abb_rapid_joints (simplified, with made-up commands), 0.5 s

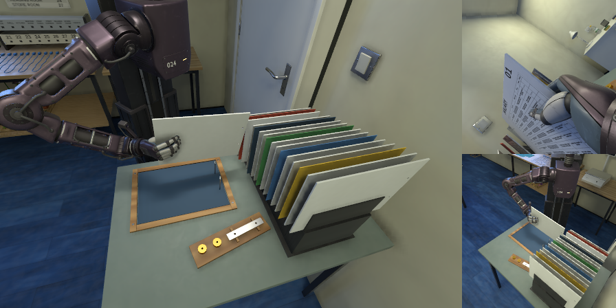R joints -27 70 -47 121 63 67 59, 282 -189 222, 48 85 24, 85 -51 13, 0, tips 13 33 104, 18 47 105, 3 44 105, -10 41 102, -23 43 92. Torso joints 739. Base. Camera 703 -518 660, -39 61 -70, 81 59 6
MoveAbsJ [-27.0,70.0,-46.7,120.7,62.6,67.2,58.5], v10, fine, tool0;
g_MoveTo 0.0;
Set_thumb [12.7,32.9,104.1];
Set_index [17.7,46.5,105.3];
Set_middle [3.1,44.4,104.7];
Set_ring [-10.0,40.8,102.2];
Set_little [-23.3,43.1,92.2];
Set_torso [738.9];
Set_base [0.0,0.0,0.0];

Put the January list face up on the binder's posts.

MoveAbsJ [-32.3,77.6,-48.5,123.3,72.6,69.9,72.6], v80, fine, tool0;
Set_thumb [13.7,45.1,99.7];
Set_index [17.5,38.8,102.3];
Set_middle [3.2,42.6,103.9];
Set_ring [-10.2,40.0,101.5];
Set_little [-23.2,43.4,92.1];
Set_base [0.0,0.1,0.0];
